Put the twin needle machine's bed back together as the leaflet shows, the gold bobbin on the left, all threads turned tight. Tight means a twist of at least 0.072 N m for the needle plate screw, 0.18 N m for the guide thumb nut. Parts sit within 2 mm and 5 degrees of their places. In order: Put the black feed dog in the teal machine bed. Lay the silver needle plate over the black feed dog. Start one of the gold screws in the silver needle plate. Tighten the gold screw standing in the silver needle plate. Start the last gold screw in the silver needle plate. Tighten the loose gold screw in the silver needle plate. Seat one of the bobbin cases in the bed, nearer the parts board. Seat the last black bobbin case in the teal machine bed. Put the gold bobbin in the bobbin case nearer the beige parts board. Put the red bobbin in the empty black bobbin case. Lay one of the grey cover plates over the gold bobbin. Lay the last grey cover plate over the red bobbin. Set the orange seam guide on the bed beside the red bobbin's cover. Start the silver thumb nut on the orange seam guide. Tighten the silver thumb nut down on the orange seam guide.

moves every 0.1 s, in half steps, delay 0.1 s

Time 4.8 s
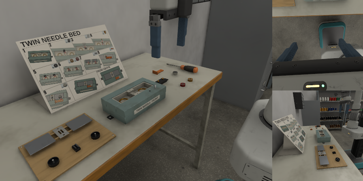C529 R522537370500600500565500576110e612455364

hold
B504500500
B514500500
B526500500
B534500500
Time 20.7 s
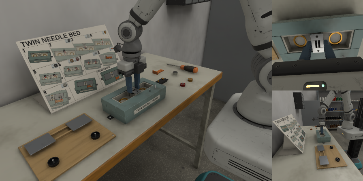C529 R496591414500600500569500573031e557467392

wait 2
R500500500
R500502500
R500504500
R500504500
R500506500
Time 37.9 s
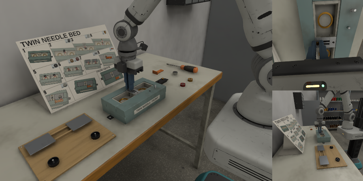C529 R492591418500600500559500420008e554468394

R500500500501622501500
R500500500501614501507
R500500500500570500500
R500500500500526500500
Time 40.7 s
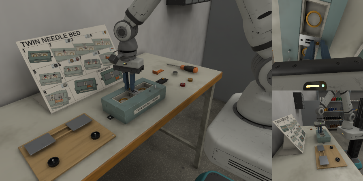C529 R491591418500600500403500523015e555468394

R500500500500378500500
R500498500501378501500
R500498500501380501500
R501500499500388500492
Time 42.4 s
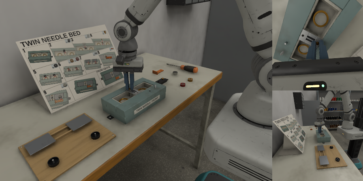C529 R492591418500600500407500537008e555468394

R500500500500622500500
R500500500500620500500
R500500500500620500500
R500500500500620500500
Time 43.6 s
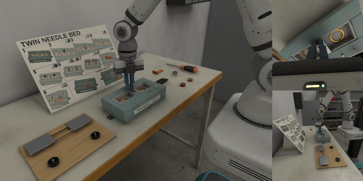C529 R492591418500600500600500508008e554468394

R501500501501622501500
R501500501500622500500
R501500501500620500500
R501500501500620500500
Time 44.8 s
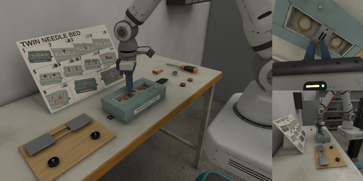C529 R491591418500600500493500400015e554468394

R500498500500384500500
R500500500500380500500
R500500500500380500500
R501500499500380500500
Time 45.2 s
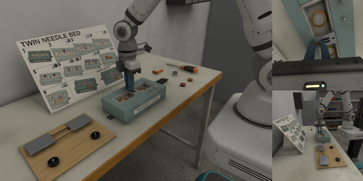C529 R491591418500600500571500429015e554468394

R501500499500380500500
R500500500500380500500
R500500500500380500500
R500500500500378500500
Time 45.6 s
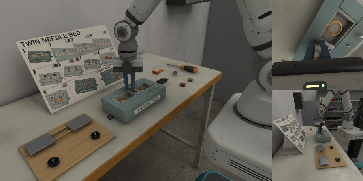C529 R492591418500600500599500511015e555468394

R500498500500378500500
R500498500500380500500
R500500500500380500500
R500500500501380499500
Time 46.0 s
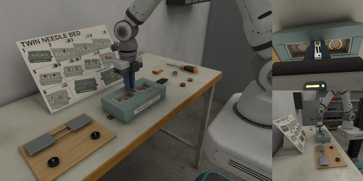C529 R492591418499600500553500585015e555468394

R500500500501380499500
R500500500500380500500
R500500500500378500500
R500500500500378500500
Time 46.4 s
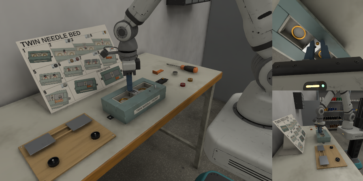C529 R491591418499600500467500595015e555468394

R501500499500380500500
R500500500500380500500
R500498500500380500500
R500498500500380500500
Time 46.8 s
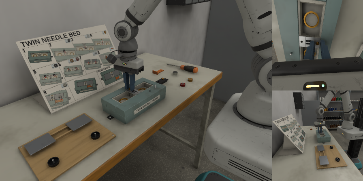C529 R491591418500600500406500533015e555468394

R500500500500380500500
R500500500500378500500
R500500500501378501500
R500498500501388501492
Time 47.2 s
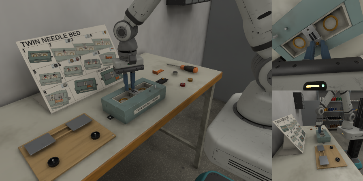C529 R491591418500600500415500447015e555468394

R500500500500430500500
R500500500500474500500
hold
hold
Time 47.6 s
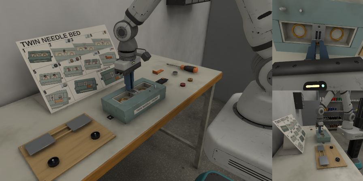C529 R491591418500600500445500416008e555468394

hold
R500500500500500500497
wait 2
R500500500500550500500
R500500500500600500500
R500500500500620500500
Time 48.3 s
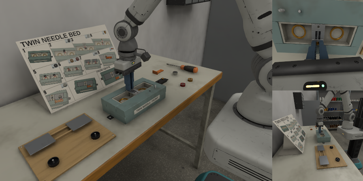C529 R491591418500600500426500433008e555468394

R500500500500620500500
R500500500500620500500
R500500500500620500500
R500500500499622501500
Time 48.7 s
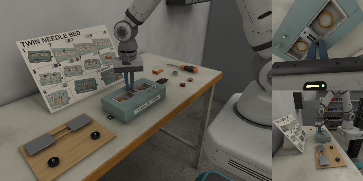C529 R492591418500600500401500515008e554468394

R500500500499622501500
R500500500500620500500
R500500500500620500500
R500498500500620500500
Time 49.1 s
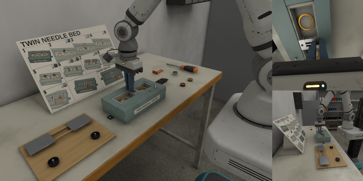C529 R492591418500600500450500587008e555468394

R500498500500620500500
R500498500500620500500
R499498501500622500500
R499498501500622500500
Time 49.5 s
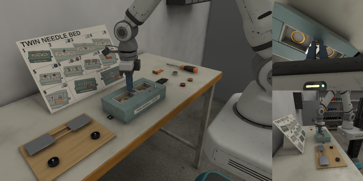C529 R492591418500600500536500593008e554468394

R499498501500620500500
R499498501500620500500
R499498501501620501500
R500498503501622501500
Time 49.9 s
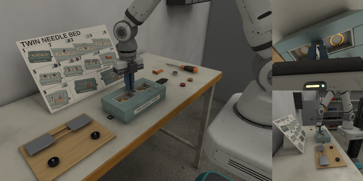C529 R492591418501600500596500529008e554468394

R500498503501622501500
R501498501500620500500
R501498501500620500500
R501498501500620500500
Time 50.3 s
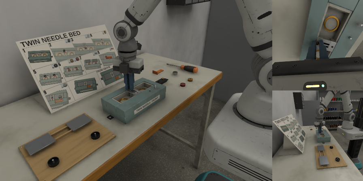C529 R491591418500600500583500444008e554468394

R501498501501620501500
R501498501501622501500
R501498501500614500507
R501498501500570500500
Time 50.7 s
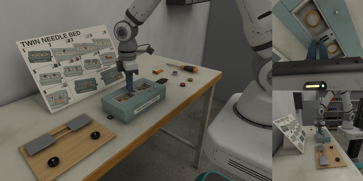C529 R491591418499600500508500400008e555468394

R501498501500526500500
hold
R500500500500492500500
R500500500501450499500
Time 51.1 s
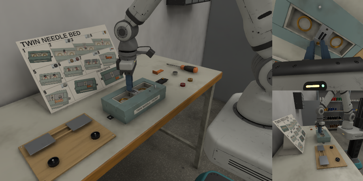C529 R492591418499600500487500401015e555468394

R501500499501408499500
R500500497500388500500
R500500500500384500500
R500500500500382500500
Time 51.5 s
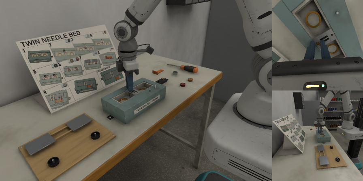C529 R492591418500600500551500414015e555468394

R500500500500382500500
R500500500500384500500
R500500500500384500500
R500500500500384500500
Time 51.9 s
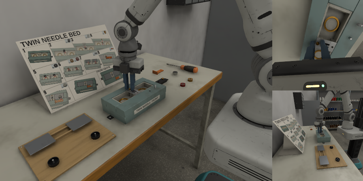C529 R492591418499600500599501484015e555468394

R500500500500384500500
R500498500500382500500
R500498500500382500500
R500500500501384499500
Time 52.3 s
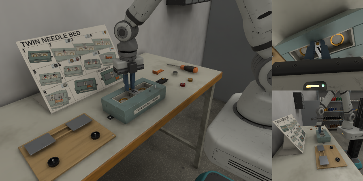C529 R491591418499600500576501565015e555468394

R500500500501384499500
R500500500500382500500
R500500500500384500500
R501500499500384500500
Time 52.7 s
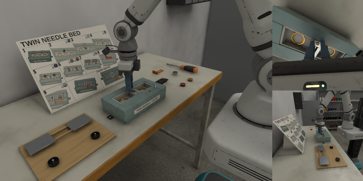C529 R491591418500600500499500600015e554468394

R501500499500390500485
R501500501500432500500
R500500500500476500500
hold
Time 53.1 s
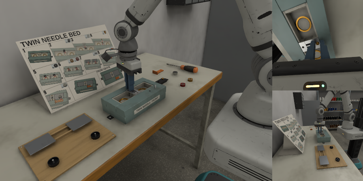C529 R492591418500600500441500581008e555468394

hold
R500500500500500500500
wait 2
R500500500500542500500
R500500500500586500500
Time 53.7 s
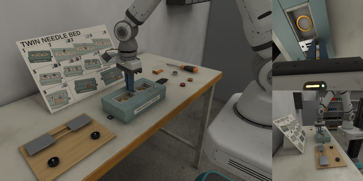C529 R492591418500600500443500582008e555468394

R500500500500602500500
R500500500500604500500
R499500501500604500500
R499500501500604500500
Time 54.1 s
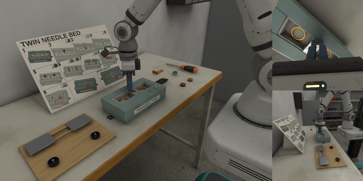C529 R492591418500600500515500599008e554468394

R499500501500604500500
R499500501500604500500
R499500501500604500500
R499500501501604501500
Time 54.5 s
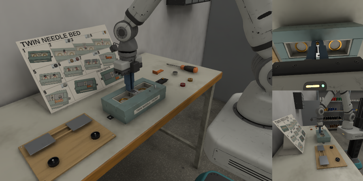C529 R492591418500600500580500560008e554469394

R499498501501604501500
R500498503500602500500
R501498501500604500500
R500498500500604500500
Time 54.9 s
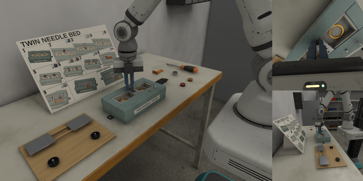C529 R492591418500600500599500488008e554468394

R500500500500604500500
R500500500500598500500
R500500500500562500500
hold
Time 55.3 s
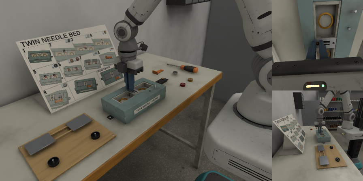C529 R492591418500600500567500425008e554468394

hold
hold
R500500500501500501510
R500500500501500501507
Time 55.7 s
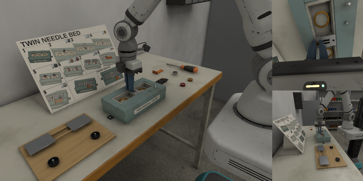C529 R492591418500600500564500423008e555468394

R500500500500500500500
hold
R501492501500494500500
R503476503500480500500
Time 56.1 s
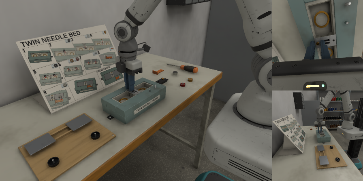C529 R492591418500600500565500424015e555468394

R517470519500460500500
R539476543500440500500
R557486564500428500504
R568494576500422500500
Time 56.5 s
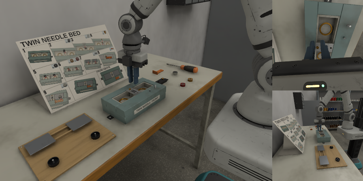C529 R499586426500600500590500456015e561465396

R573498582500422500500
R574500584501422499500
R573502582501420499500
R573506582501420499500
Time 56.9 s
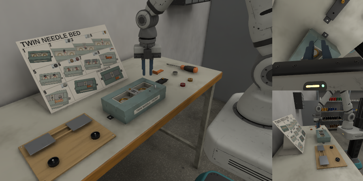C529 R515586444499600500599501513019e569464402

R572516581501422499500
R568528576501422499500
R555540561501420499500
R536550540501420499500
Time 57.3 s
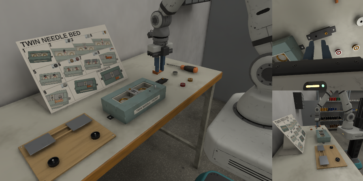C529 R529591460499600500576501565019e571466411

R517546519501434499500
R507532507500456500500
R501516501500478500500
R500506500
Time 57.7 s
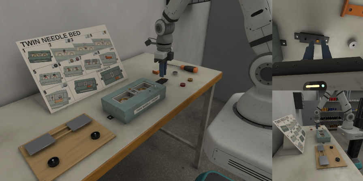C529 R531599462500600500548500587019e569469416

hold
R501500499500500500500
hold
hold
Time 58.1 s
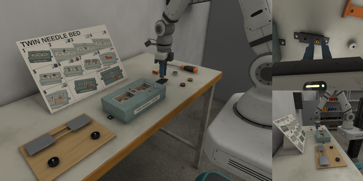C529 R531599462500600500548500588019e569469416

hold
R500500500500458500500
R500502500500414500500
R500504500500398500500
R500504500500398500500
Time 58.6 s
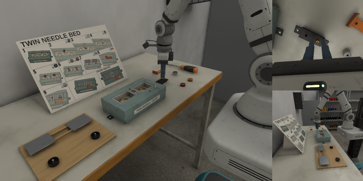C529 R531599462500600500500500600019e569469417

R500504500500408500500
R500506500500424500500
R500510500500456500500
R500514500501484501481
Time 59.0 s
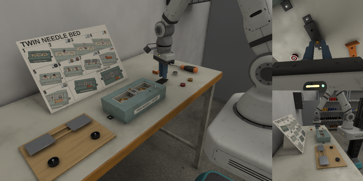C529 R531601462500600500449500586019e568470418

hold
R501502499
hold
R500500500
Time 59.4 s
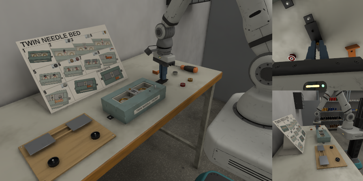C529 R531602462499600500448499585008e568470418

hold
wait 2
R500486500500498500500
R499468499500490500500
R494448490500464500500
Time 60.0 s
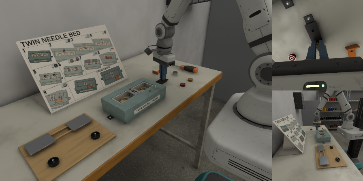C529 R531600462499600500446499584008e569469416

R486436478500438500500
R474436456500428500500
R461444435500426500500
R451462421499426499500
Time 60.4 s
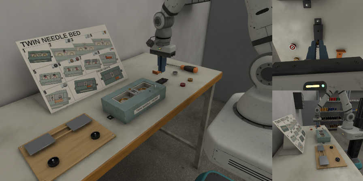C529 R527587455499600500415499553008e573463405

R447480413499426499500
R446492412500426500500
R446496412499426501500
R446500412499426501500
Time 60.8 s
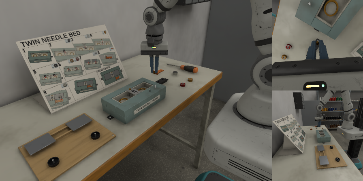C529 R516583437500600501400500500008e571462397

R446502412499426501500
R447502413499426501500
R451504421500426500500
R461514438500426500500
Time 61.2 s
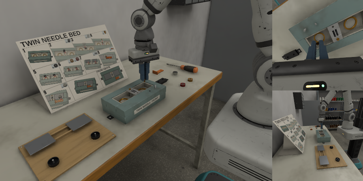C529 R504583418500600500415500447008e566462391

R473524457499430501500
R487524479499450501500
R496518493500474500500
R500508500500490500500
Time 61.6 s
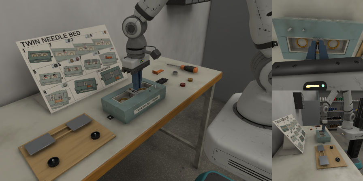C529 R499588410500600500446500416008e562464390

hold
hold
R500500500
hold
hold
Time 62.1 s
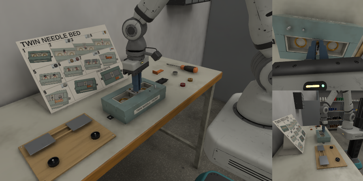C529 R499588410500600500448500415008e562464390

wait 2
R500502500
R500504500
R500506500
R500506500
R500506500
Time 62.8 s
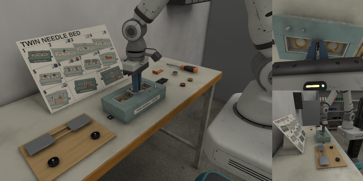C529 R499589410500600500448500415008e561465390

R500506500
R500506500
R500504500
hold
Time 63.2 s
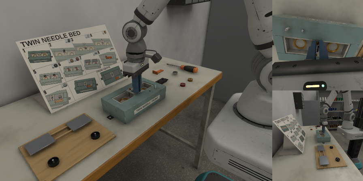C529 R499590410500600500448500415008e560465390

hold
R500502500500548500500
R500502500500598500500
R500502500500620500500
R500502500500622500500
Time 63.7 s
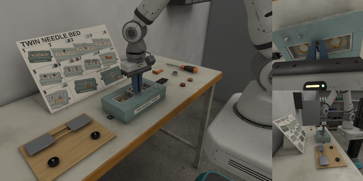C529 R499590410500600500410500456008e560465390

R500502500500622500500
R500502500500622500500
R500502500500622500500
R500502500500622500500
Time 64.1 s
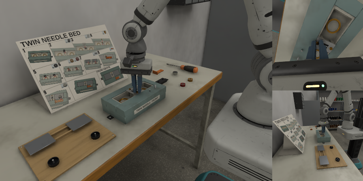C529 R499590410500600500410500543008e560465390

R500502500500622500500
R500502500500620500500
R500502500500620500500
R500502500500622500500
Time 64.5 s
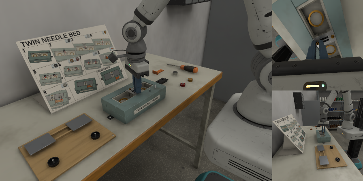C529 R499590410500600500477500597008e560465390

R500502500500622500500
R500502500500622500500
R500502500500622500500
R500502500500622500500
